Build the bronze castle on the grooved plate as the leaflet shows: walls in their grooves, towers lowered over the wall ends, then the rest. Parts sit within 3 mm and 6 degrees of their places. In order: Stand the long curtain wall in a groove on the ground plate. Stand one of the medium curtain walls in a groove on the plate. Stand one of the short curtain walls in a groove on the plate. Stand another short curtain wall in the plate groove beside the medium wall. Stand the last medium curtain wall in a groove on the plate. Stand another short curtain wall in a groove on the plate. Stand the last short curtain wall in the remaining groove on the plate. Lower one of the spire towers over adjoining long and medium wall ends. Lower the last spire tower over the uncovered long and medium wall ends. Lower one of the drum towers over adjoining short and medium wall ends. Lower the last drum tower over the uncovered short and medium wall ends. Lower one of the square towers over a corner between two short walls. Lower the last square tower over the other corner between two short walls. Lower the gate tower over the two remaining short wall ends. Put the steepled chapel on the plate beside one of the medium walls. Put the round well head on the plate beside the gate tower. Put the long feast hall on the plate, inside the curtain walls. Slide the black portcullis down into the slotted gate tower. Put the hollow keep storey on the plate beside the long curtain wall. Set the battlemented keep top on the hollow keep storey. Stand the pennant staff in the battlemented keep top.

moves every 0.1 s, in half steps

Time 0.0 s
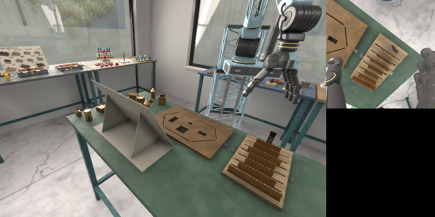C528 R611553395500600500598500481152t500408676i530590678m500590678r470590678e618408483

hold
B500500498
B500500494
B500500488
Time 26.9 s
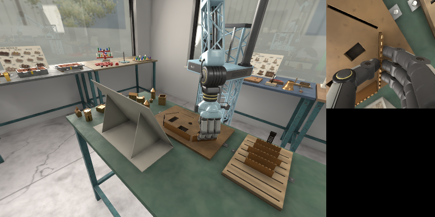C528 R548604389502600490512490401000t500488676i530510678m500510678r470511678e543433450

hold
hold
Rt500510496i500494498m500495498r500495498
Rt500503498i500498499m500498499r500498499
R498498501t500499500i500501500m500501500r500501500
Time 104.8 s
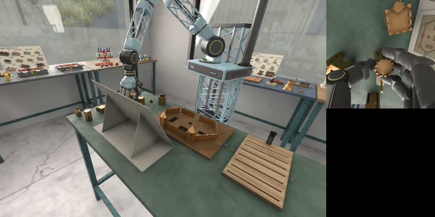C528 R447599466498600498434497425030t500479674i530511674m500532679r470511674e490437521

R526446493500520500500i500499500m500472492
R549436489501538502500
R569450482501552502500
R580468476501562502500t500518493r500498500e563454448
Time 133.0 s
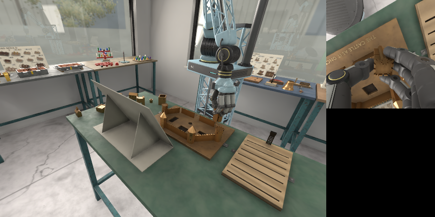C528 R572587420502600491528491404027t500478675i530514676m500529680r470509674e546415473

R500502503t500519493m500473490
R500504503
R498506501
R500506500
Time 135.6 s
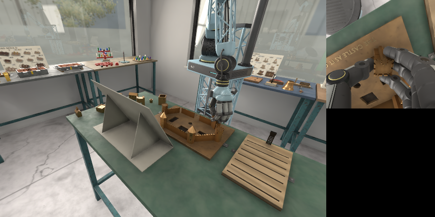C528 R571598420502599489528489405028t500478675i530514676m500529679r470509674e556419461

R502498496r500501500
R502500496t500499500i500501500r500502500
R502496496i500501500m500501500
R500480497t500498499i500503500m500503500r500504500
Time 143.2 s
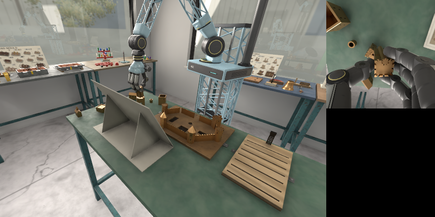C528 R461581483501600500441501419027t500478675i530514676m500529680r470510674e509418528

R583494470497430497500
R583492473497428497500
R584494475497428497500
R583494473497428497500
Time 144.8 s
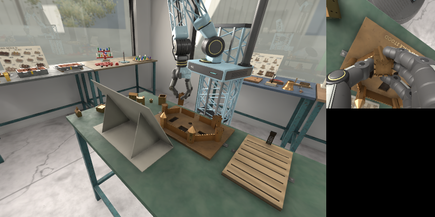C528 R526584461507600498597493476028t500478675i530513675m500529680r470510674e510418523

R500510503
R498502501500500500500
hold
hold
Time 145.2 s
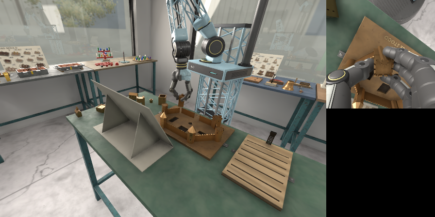C528 R526586460508600498597492477028t500478675i530513675m500529679r470510674e509419522

hold
hold
hold
R500498500499502498500
R501500502496502498500
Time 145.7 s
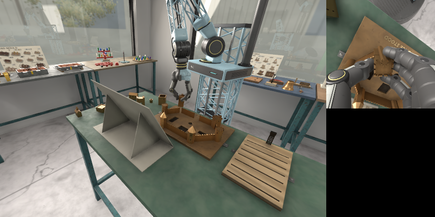C528 R526586460508600498597492477028t500478675i530513675m500529679r470510674e508419522

R500502503495502497500
R500502503496502495500
R498504501
R500506500
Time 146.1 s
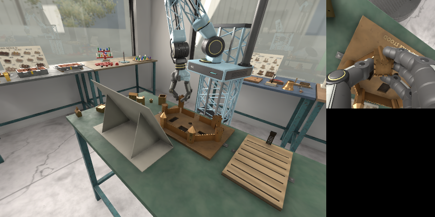C528 R526588461510599495596489476028t500478675i530513675m500529679r470510674e506421523

R502506499
R500506500
R498506501
R500506500
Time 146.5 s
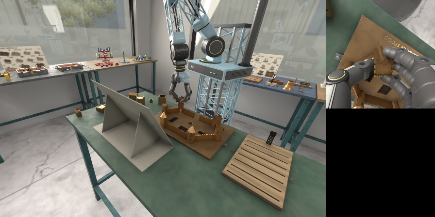C528 R526590461510599495596489476028t500478675i530513675m500529679r470510674e505422521

R502506499
R501506502
R501506502
R500506500
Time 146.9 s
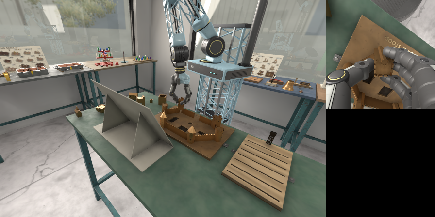C528 R526592461510599495596489476028t500478675i530513675m500529679r470510674e504423519

R500508500
R500508500
R500506500t500518494i500494498m500472490
R498506501
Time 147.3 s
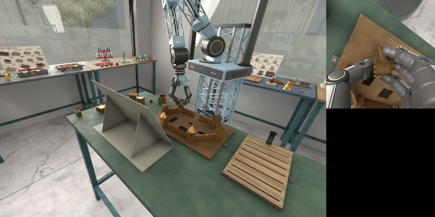C528 R526595460510599495596489476028t500478675i530513675m500528679r470510674e503424516

R500506503
R501506502
R502506499
R500506500
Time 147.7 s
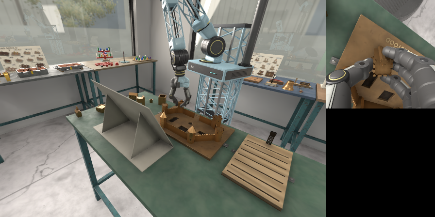C528 R526597461510599495596489476028t500477676i530512675m500528679r470510674e503425513

hold
hold
hold
R503502500t500515494i500497498m500480493
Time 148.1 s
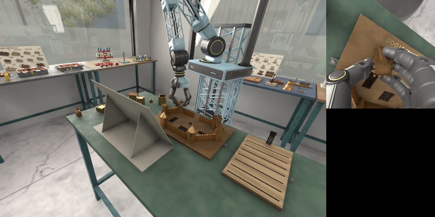C528 R526598461510599495596489476027t500477676i530512675m500528679r470510674e503425513

R504500499t500505498i500499499m500493498
Rt500499500i500501500m500501500
R504498499r500501500
Rt500499500r500502500
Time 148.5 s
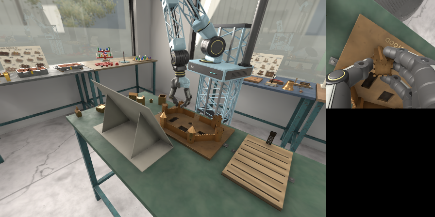C528 R527598460510599495596489476031t500476676i530513675m500530680r470510674e503425512

R504496499t500499500i500501500m500501500
R503482500t500498500i500503500m500503500r500504500
R497464503500502500500t500495499i500511501m500505499r500511501
R476452513500512500500t500491499i500515502m500507499r500517503
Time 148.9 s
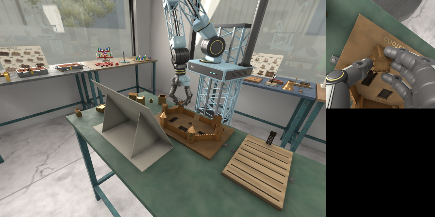C528 R527595460510599495596489476036t500472677i530515675m500531680r470513674e505423516

R449454523501522502500t500488499i500518502m500508499r500519503e511480583
R426472530503532500500t500488500i500516502m500509499r500518503e502492575
R414490535503536500500t500489500i500515501m500510499r500516501
R408498538504538502500t500490500i500513501m500510500r500514501
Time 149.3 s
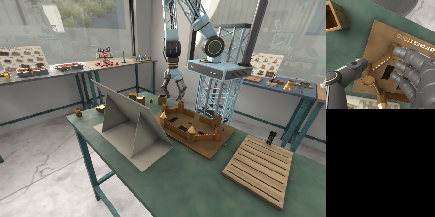C528 R515587465508600495590490458056t500461676i530534678m500540678r470534678e507420531

R408498538504540502500i500509500m500507500
R411496538504540502500m500503500
R409496539504540502500m500499500
R410496536503540503500i500501500m500498500
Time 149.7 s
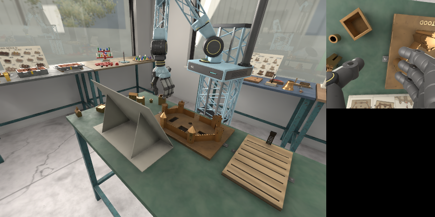C528 R493587475506600495571492430071t500453676i530545678m500548678r470545678e506421540

R411498538503538503500m500498500
R411498538503538503500
R411496538503540503500e491510521
R412496536503538503500e490512519
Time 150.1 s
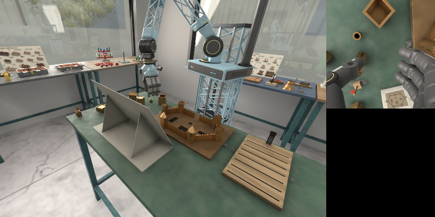C528 R476586482504600495551494414070t500453676i530545678m500546678r470545678e504423545

R415500537503536503500e489512512
R433512526503528503500e483516502
R456524517503518503500
R478528508501510502500
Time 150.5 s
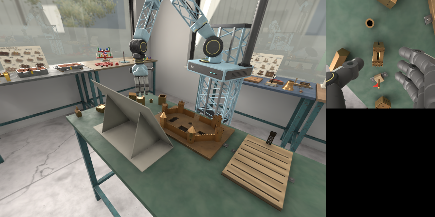C528 R459588489502600496528496404070t500453676i530545678m500546678r470545678e500427547

R494522502
R503512500
R503506500
hold
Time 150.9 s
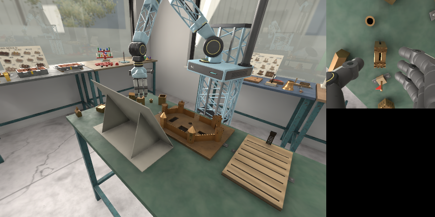C528 R458592489501600496526496404070t500453676i530545678m500546678r470545678e498429546

R500500500
hold
hold
R502516499t500504500i500496500m500496500r500496500
R502534499t500507500i500493500m500493500r500493500
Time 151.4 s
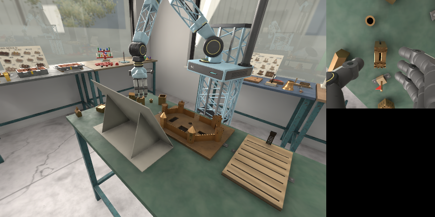C528 R458593489501600496526496404069t500453676i530545678m500546678r470544678e497429545

R500542497t500510500i500490500m500490500r500490500
R500538500t500512500i500489500m500489500r500488500
R503528500498498501500t500512500i500488500m500488500r500488500
R500518500t500512500i500488500m500488500r500488500
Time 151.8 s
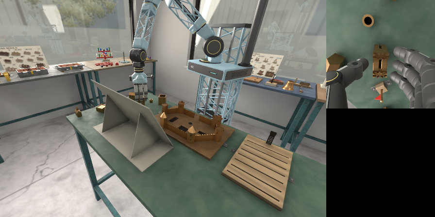C528 R458601489502600496527496404050t500463676i530534678m500536678r470534678e492434542

R500508500t500512500i500488500m500488500r500488500
Rt500512500i500488500m500488500r500488500
Rt500511500i500494500m500489500r500494500
Rt500499499i500500499m500498499r500499499
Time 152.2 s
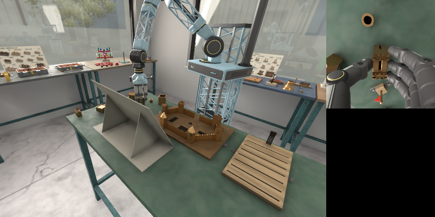C528 R458602489501600496527496404026t500473677i530523679m500522679r470522679e492434542

Rt500510496i500494497m500495497r500494497
Rt500519492i500489496m500490496r500489496
Rt500527489i500485495m500486495r500486495
hold
hold
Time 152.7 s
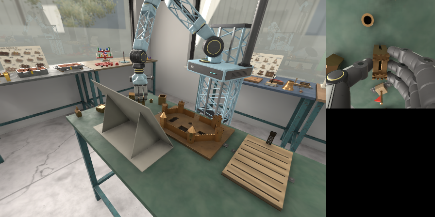C528 R458602489501600496527496404024t500474676i530522678m500522678r470521678e492435542

R502478499
R507458496500502500500
R529440485501510502500
R556434470500518500500
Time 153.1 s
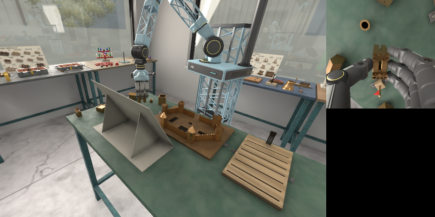C528 R461595488501600496524496403024t500474676i530522678m500522678r470521678e497429541

R577446457502524499500
R588462452502528499500
R593472448500530500500
R594472447500530500500
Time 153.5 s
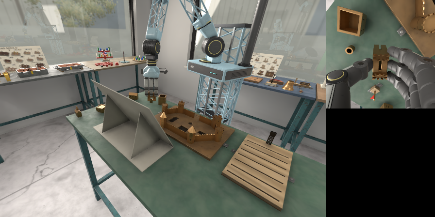C528 R479587478499600496504496400024t500474676i530522678m500522678r470521678e510417529

R596472449502530499500e555466444
R594472450502530499500
R594472450499530498500
R596472449499530498500
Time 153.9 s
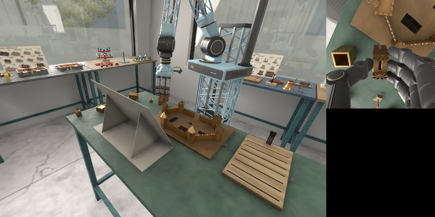C528 R502581465499600497478496403024t500474676i530522678m500522678r470521678e524410517

R594474450499530498500
R593474448500530500500
R594472450502530499500
R596472449500528497500
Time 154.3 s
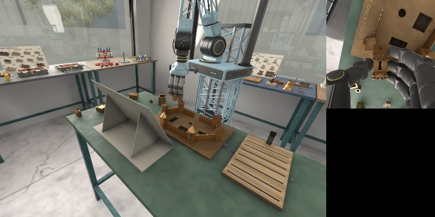C528 R523576454498600497456497410024t500474676i530522678m500522678r470521678e539404507

R593474448499528498500
R591474450499530498500
R590478451499528498500
R581486456499526498500
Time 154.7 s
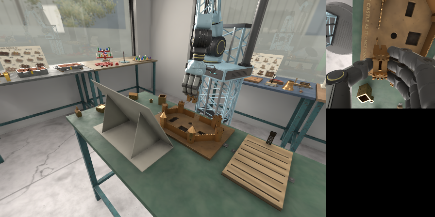C528 R542571443497600497438496422024t500474676i530522678m500522678r470521678e553401501

R562514467499520498500
R540544479499512498500
R518560490
R505560496500502500500
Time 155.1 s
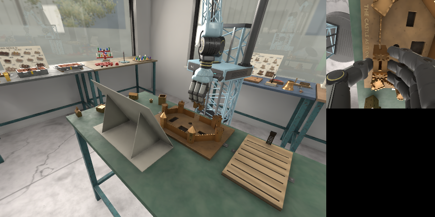C528 R550581439497600497432496427024t500475676i530522678m500522678r470521678e554405488

R501544502
R501526502
R498510501
R498502501
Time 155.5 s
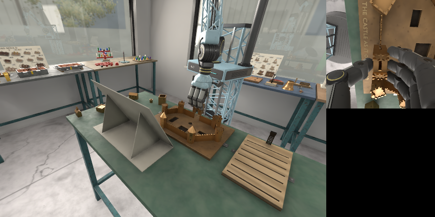C528 R550588439497600497431496427024t500474676i530522678m500522678r470521678e554409479

hold
hold
hold
R500498503
R498500501
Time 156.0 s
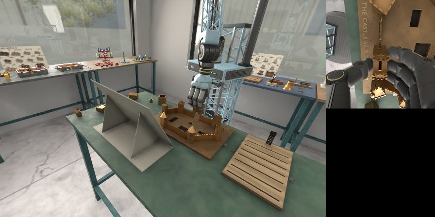C528 R550588439497600497431496427024t500474676i530522678m500522678r470521678e554409478

R498502501499500498500
R498504501
R498506501
R500506500498498501500
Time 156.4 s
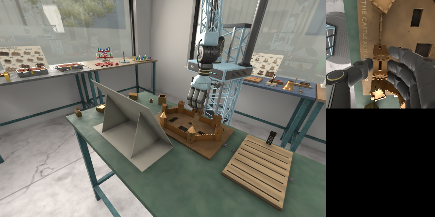C528 R549589439498600497431496427024t500474676i530522678m500522678r470521678e553410477

R500506500
R501506502500500500500
R500506500
R500506500
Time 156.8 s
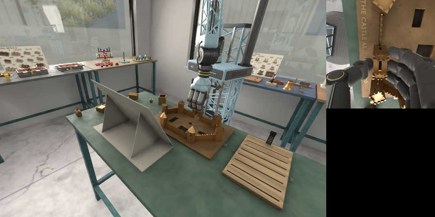C528 R549592439497600496432495427024t500474676i530522678m500522678r470521678e554412474

R501506502
R501508502
R500508500
R500508500
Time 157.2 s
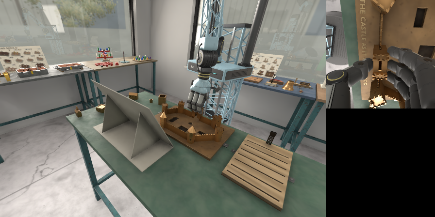C528 R549594439497600496432495427024t500474676i530522678m500522678r470521678e554413471

R500506500
R501506502
R500506503
R500506503
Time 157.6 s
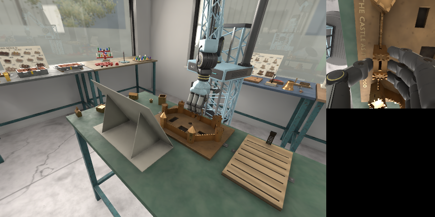C528 R549596439497600496432495427024t500474676i530522678m500522678r470521678e555415468

R500506500
R500506500
R500504500
hold
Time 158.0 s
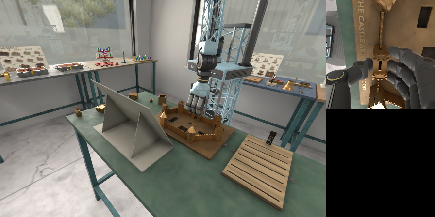C528 R549599439497600496432495427024t500474676i530522678m500522678r470521678e556416465

hold
R501500502t500514495i500493498m500493498r500493498
Rt500501500i500499500m500499500r500499500
R501498502t500499500i500501500m500501500r500501500
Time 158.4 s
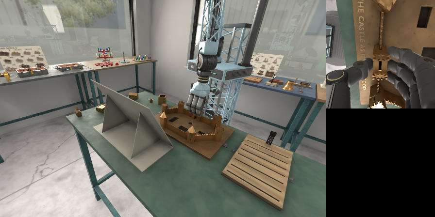C528 R549599439497600496432495427025t500474676i530522678m500522678r470522678e556416465

R500496500
R500478500t500499500i500501500m500501500r500501500
R497458503
R479446510t500496500i500504500m500504500r500504500
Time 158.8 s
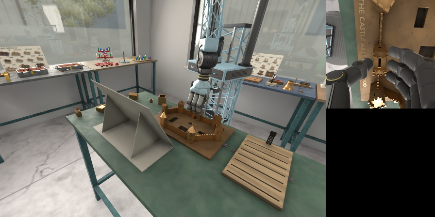C528 R549594439497600496432495427028t500472676i530524678m500524679r470523678e555413471

R461442513t500493500i500508500m500508500r500509500e472466583
R439454518t500490500i500511500m500511500r500512500e472474572
R416476528502502499500t500488500i500512500m500512500r500513500e465490549
R398494533t500488500i500512500m500512500r500512500e458502531
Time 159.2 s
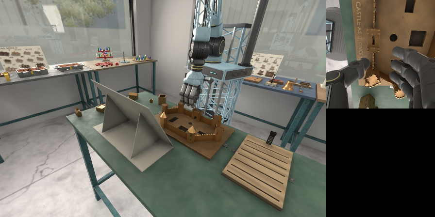C528 R537585443497600496432495427047t500464676i530534678m500534679r470534679e549407485

R391500534502500499500t500487500i500512500m500512500r500512500e459506523
R393500535t500487499i500512499m500512499r500512499e456508522
R394500537t500487500i500512500m500512500r500512500e448510529
R391500536501502502500i500510500m500510500r500510500e444512533
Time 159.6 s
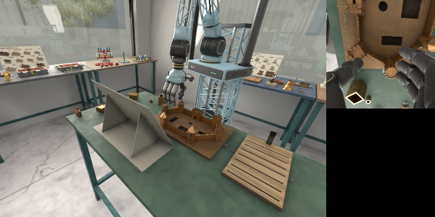C528 R513585451498600497432496427075t500450676i530548678m500548678r470548678e538409492

R393500535503502500500t500494500r500506500e445514534
R394498534e448516535
R394500534e449518533
R393500535500500500500e451518532
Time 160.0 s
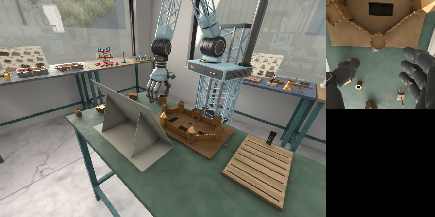C528 R493585458499600498431498428086t500444676i530553678m500554679r470554678e525413500

R393500535e450520530
R393498535501502502500e451522532
R394500537e451524529
R394500534e453528528
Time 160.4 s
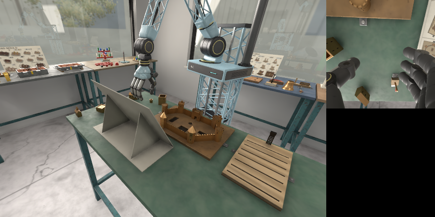C528 R467585466499600499430498428086t500444676i530554678m500554679r470554678e514418507

R394500534500500500500e453530528
R393500535502500499500e453532525
R391498534e453534522
R391500524e452538521
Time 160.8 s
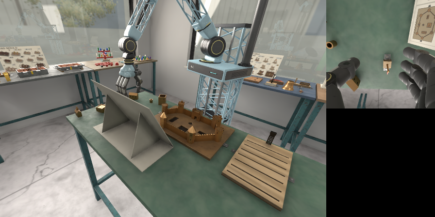C528 R446585473500600499431500428086t500444676i530554678m500554679r470554678e503425513

R390500514498502501500
R389500501
R389500488497502500500
R391500473496500498500
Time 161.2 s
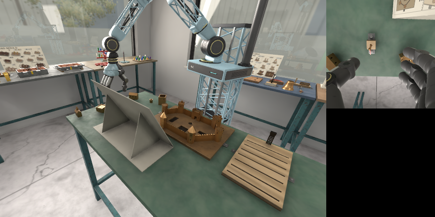C528 R419584474501600498430500429086t500444676i530554678m500554679r470554678e492436516

R395500461494500500500
R400500452494502500500
R403500446494502500500
R403502446494500500500
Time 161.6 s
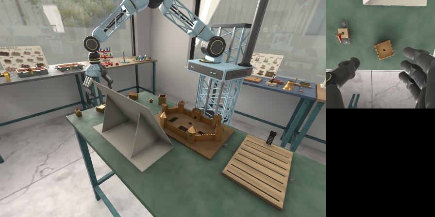C528 R397584464504600495429499429086t500444676i530554678m500554679r470554678e480452513

R406502449494500500500
R414500453494500500500
R425500456494500500500
R432500461496502501500
